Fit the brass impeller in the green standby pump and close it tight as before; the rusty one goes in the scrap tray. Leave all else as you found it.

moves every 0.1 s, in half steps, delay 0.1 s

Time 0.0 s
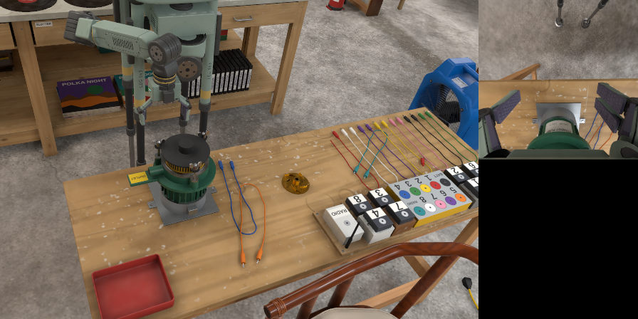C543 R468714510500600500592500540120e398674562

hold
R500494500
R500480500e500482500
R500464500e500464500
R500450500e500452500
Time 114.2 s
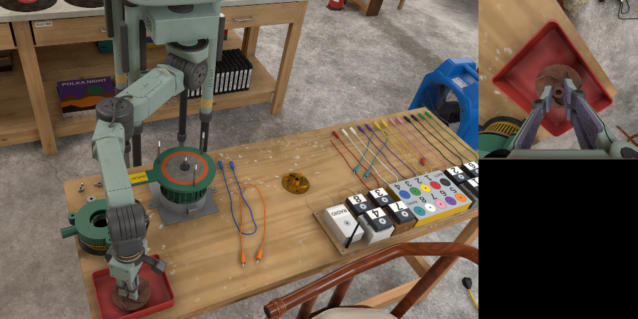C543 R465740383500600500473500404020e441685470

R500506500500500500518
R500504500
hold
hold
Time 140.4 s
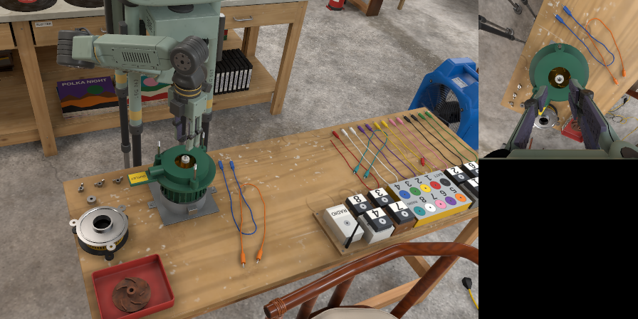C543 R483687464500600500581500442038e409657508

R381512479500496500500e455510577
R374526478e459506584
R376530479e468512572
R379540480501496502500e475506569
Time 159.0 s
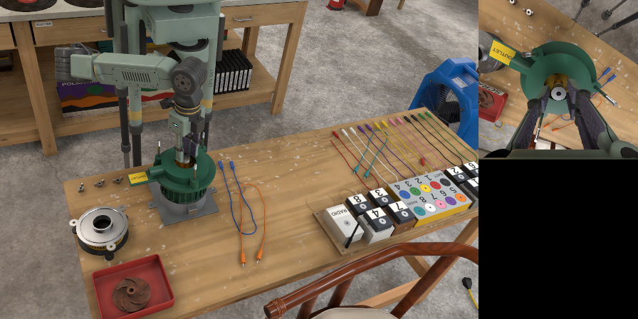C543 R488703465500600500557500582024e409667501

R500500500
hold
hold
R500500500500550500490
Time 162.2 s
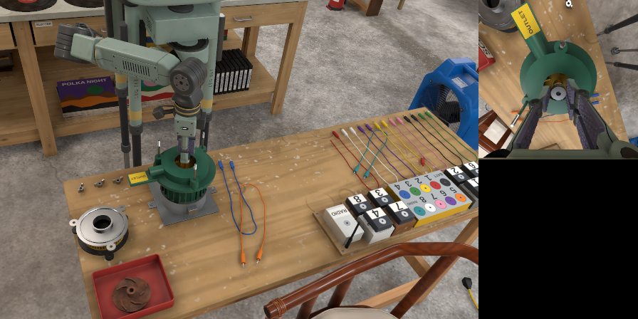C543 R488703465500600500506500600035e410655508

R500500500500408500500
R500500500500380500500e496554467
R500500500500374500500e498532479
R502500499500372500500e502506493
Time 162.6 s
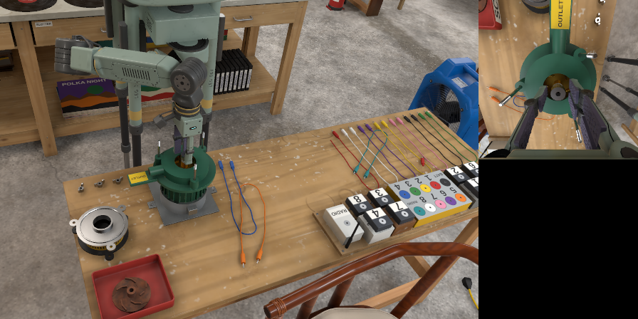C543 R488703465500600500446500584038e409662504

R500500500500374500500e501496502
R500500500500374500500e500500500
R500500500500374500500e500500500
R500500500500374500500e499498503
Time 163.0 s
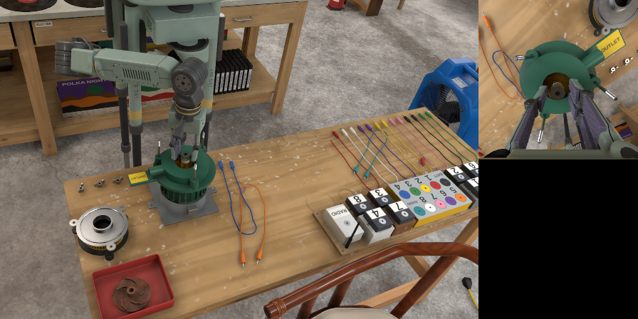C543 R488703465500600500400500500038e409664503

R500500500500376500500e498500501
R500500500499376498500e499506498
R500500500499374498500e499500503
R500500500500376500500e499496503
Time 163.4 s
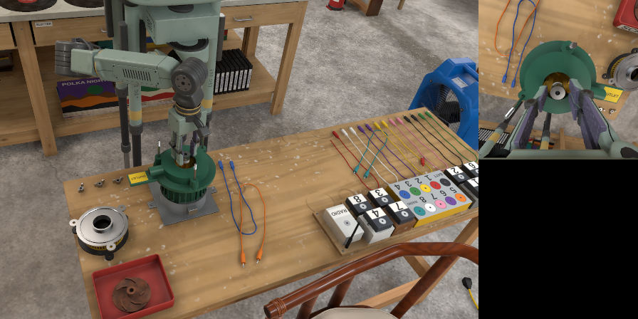C543 R488703465500600500437500422038e409664503

R500500500500376500500e501502497
R500500500500376500500e500500500
R500500500500374500500e499498503
R500498500500376500500e500500500
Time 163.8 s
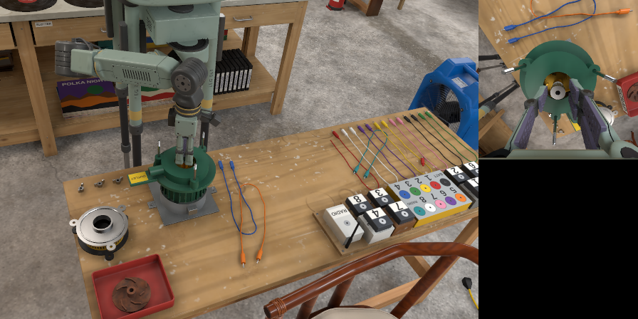C543 R488703465500600500508500400038e409664503

R500500500500376500500e500500500
R500500500500376500500e499496503
R500500500500376500500e498500501
R500500500500374500500e499504498
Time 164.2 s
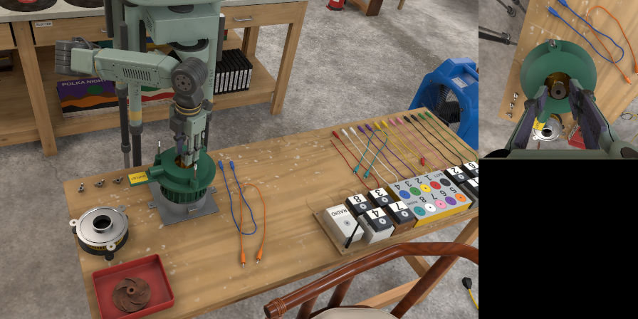C543 R488703465500600500588500452038e409663503

R500500500500374500500e500500500
R500500500500376500500e499498503
R500500500500376500500e499504498
R500500500500374500500
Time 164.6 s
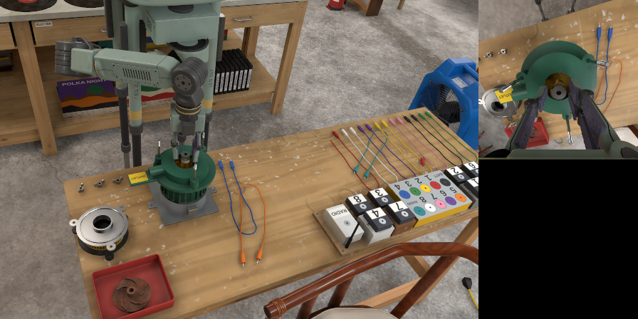C543 R488703465500600500593500537038e409664503

R500500500500382500478e502548471
R500502500500424500500
R500500500500464500500
R500500500
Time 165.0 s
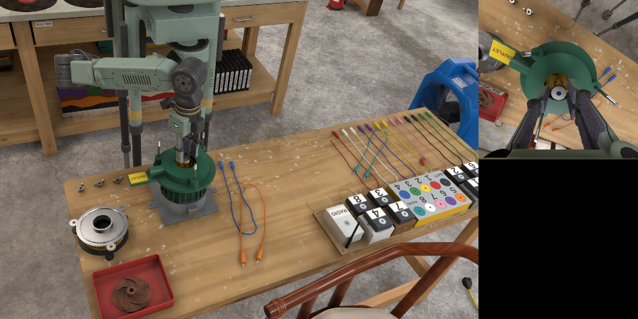C543 R488703465500600500558500582028e409671499

hold
hold
R500500500500550500500
R500500500500598500490e497448531
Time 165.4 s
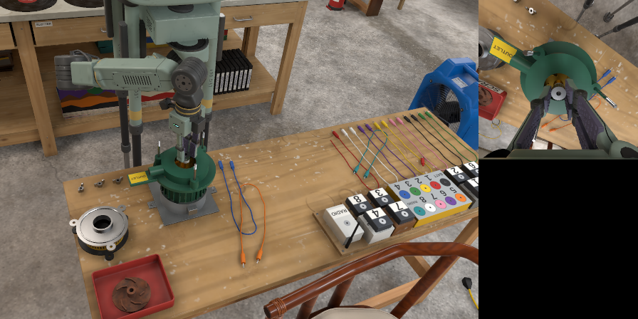C543 R488703465500600500558500581024e409671499

R500500500500622500500
R500500500500624500500
R499500498500626500500
R499500498500626500500e503464520
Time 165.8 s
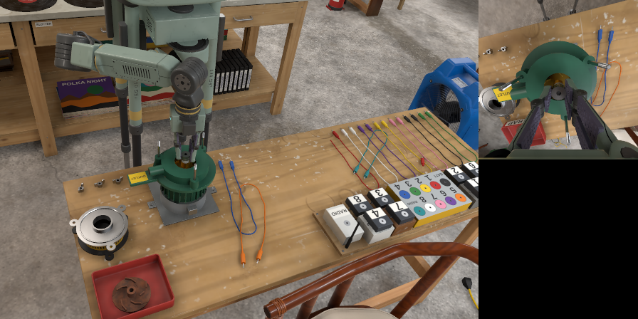C543 R488703465500600500600500497023e409657507

R499500498500622500500e501492504
R499500498500624500500e499512492
R499500498501622502500e500508494
R499500498501626502500e502496499
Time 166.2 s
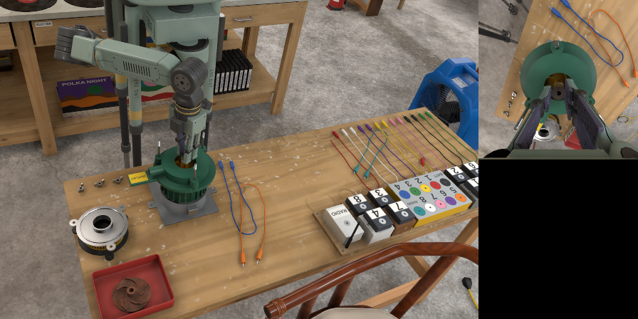C543 R488703465500600500562500422023e409657507

R499500496501622502500e501496502
R499500496500624500500e500502500
R497500497501624502500e501496502
R497500497501624502500e500498500
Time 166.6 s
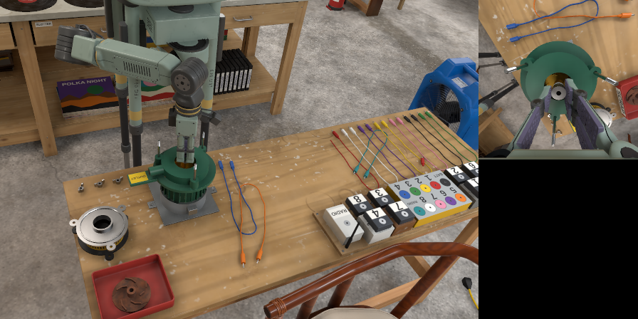C543 R488703465500600500491500400023e410656508

R497500499501626502500e499506496
R497500499501622502500e498508494
R497500499501626502500e500498500
R497500499501626502500e501496502
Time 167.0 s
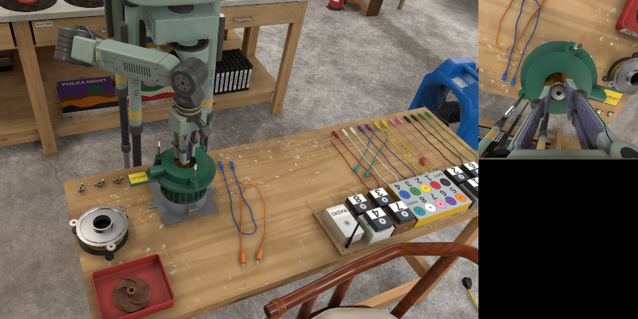C543 R488703465500600500417500444023e410657507

R496500500501624502500e500502500
R496500500501626502500e500498500
R496500500501624502500e500500500
R496500500501622502500e499504498
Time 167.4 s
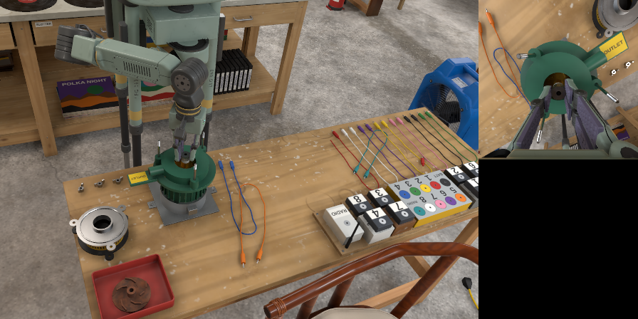C543 R488703465500600500404500528023e410656508

R498500501501624502500e500508494
R498500501503624501500e499500498
R498500501503626501500e501494502
R498500501503616501515e502490506
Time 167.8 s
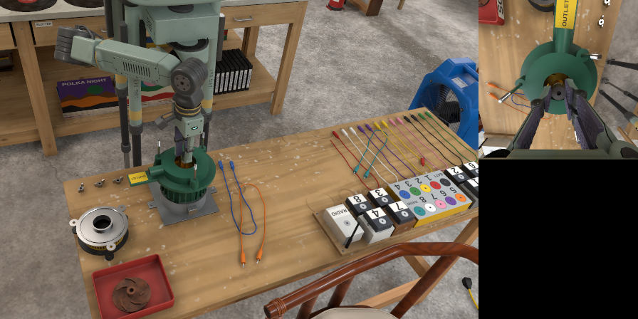C543 R488703465501600500471500596023e409656508

R498500501501578502500
R498500501501526502500
R500500500500460500500e495528482
R500500500502410499500
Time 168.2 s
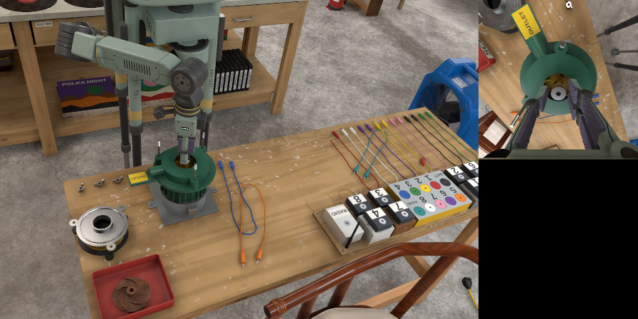C543 R488703465500600500493500600038e409656508

R500502500500386500500
R500500500500378500500e499532481
R502500499500378500500e500504496
R500500500500382500500e501496502
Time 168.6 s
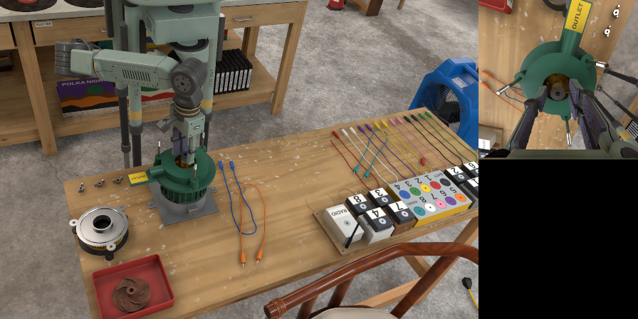C543 R488703465500600500429500571038e409664503

R500500500500378500500e500500500
R500500500500378500500e499504498
R500498500500380500500e499506496
R500500500499380498500e498502501
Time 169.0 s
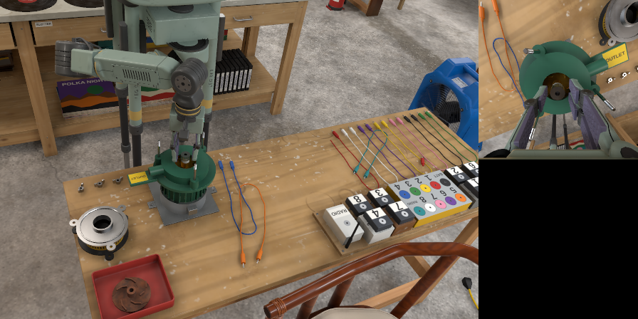C543 R488703465500600500402500482038e409664503

R500500500499380498500e500494504
R500500500500380500500e501496502
R500500500500380500500e502500499
R500500500500378500500e501496502
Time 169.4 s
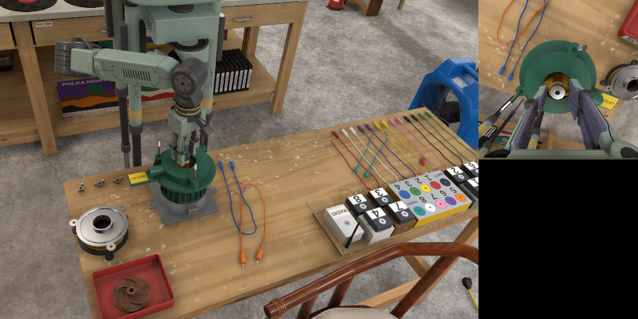C543 R488703465500600500440500420038e409664503

R500500500500380500500e499502498
R500500500500382500500e499506496
R500500500499378498500e499500503
R500500500499380498500e499500503
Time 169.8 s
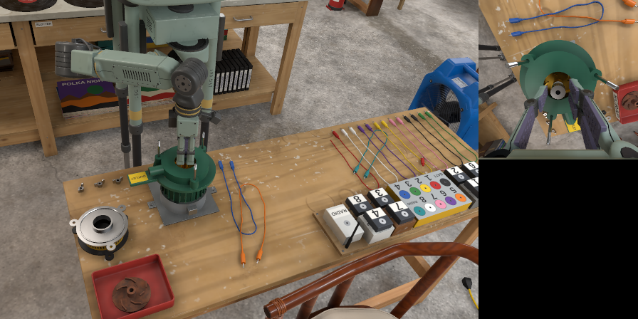C543 R488703465500600500520500402038e409664503

R500500500500378500500e500500500
R500500500500380500500e501496502
R500500500500380500500e500492504
R500500500500378500500e499502498
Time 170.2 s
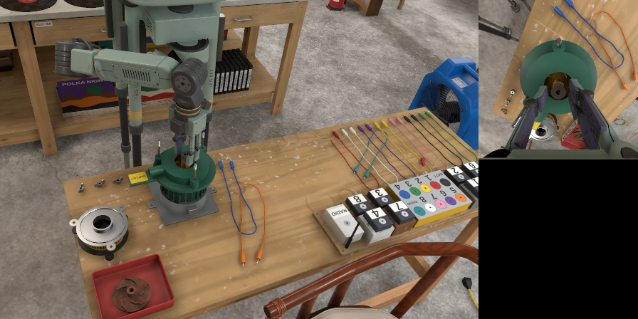C543 R488703465500600500587500451038e409664503

R500500500500378500500e499504498
R500500500500386500474e500512494
R500500500500424500500
R500500500500468500500
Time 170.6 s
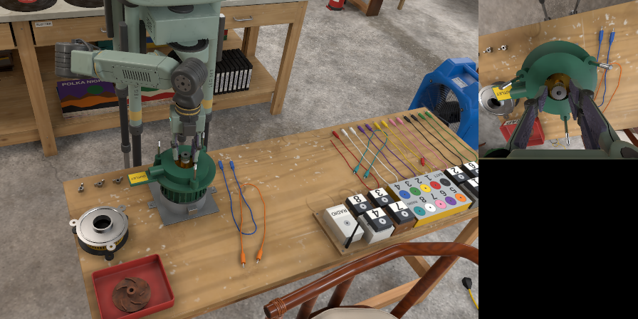C543 R488703465500600500594500533038e409666502

hold
hold
hold
hold
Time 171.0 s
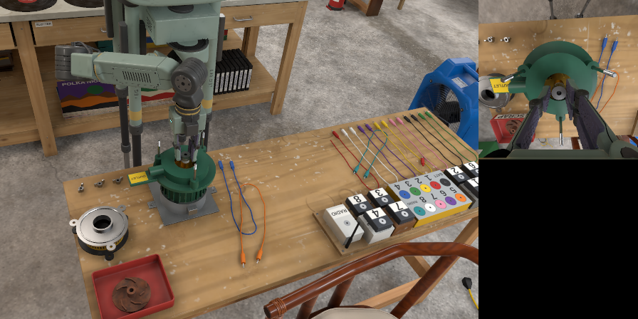C543 R488703465500600500593500536024e409666502

hold
hold
R500500500500548500500
R500500500500596500500e499446532
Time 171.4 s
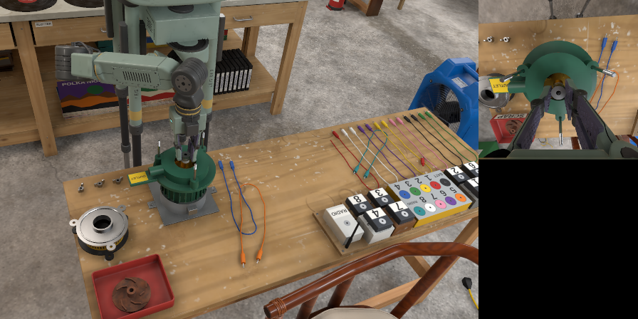C543 R488703465500600500597500525023e409665502

R500500500500618500500
R500500500500618500500e503462525
R499500498500620500500e502486510
R499500498500622500500e500500500
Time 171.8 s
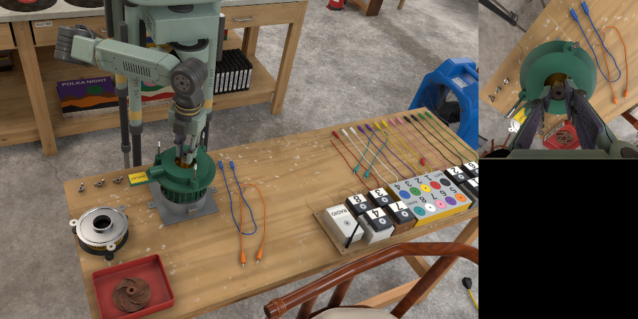C543 R488703465500600500584500445023e409656508

R499500498501622502500e500502496
R499500498501622502500e500508494
R499500498501622502500e500504496
R499500498500624500500e501496502
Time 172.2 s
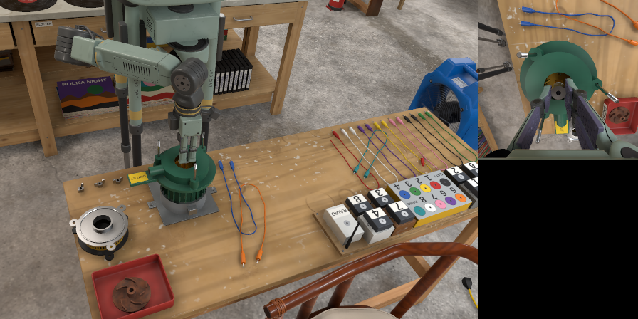C543 R488703465500600500523500403023e409657507

R499500498500620500500e500498500
R499500498501620502500e501502497
R499500498501622502500e502498499
R497500499500620500500e501498502
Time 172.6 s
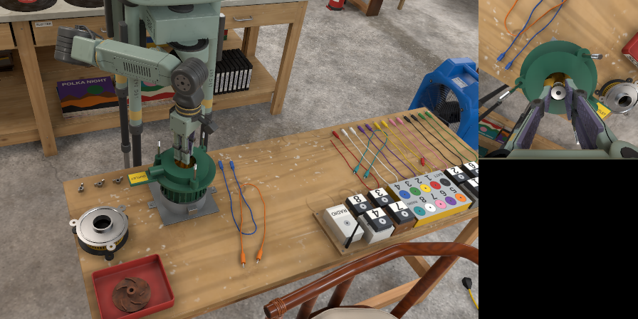C543 R488703465500600500442500418023e409657507

R497500499500622500500e499502498
R497500499500622500500e500500500
R497500497501624502500e501496502
R497500499501622502500e500500500
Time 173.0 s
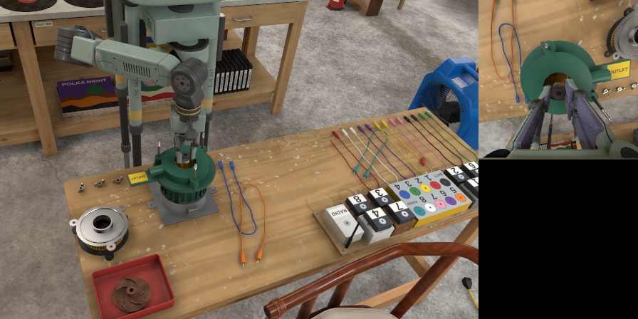C543 R488703465501600500400501501024e409656508

R498500501501622502500e500500500
R498500501501622502500e501492504
R498500501500624500500e501496502
R496500500500624500500e498502501
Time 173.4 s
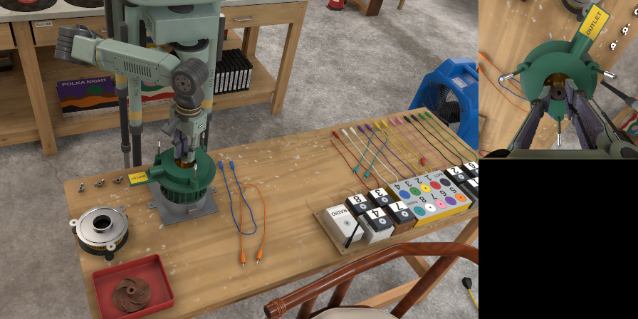C543 R488703465500600500434500575024e410656508

R498500501502626499500e501498502
R501500502502616499500e502500499
R500500500501578502500
R498500501500532500500e501502497
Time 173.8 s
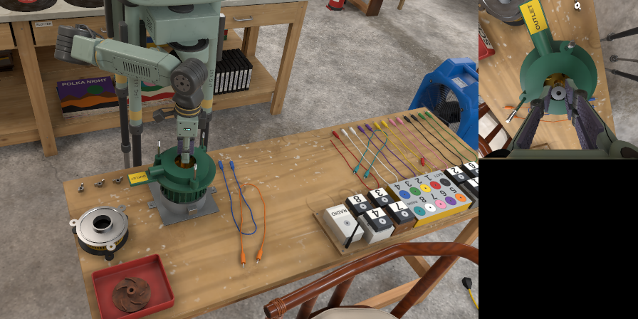C543 R488703465500600500499500600024e409656508

hold
hold
hold
hold
R500500500500502500515
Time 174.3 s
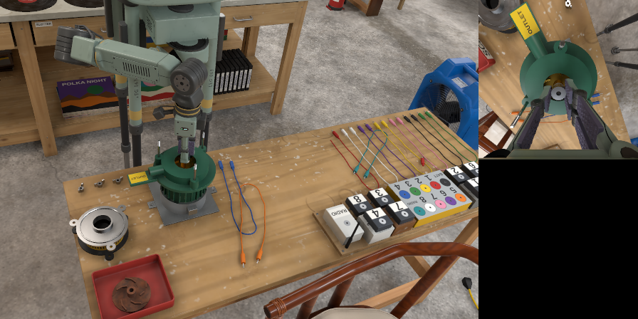C543 R488703465500600500505500600023e409657508

hold
hold
hold
hold
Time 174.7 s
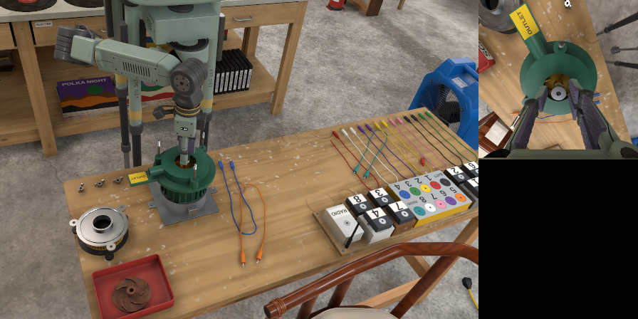C543 R488703465500600500506500600038e409656508

hold
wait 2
R500470500
R500440500500498500500e510490494
R497418499500496500500e514488491
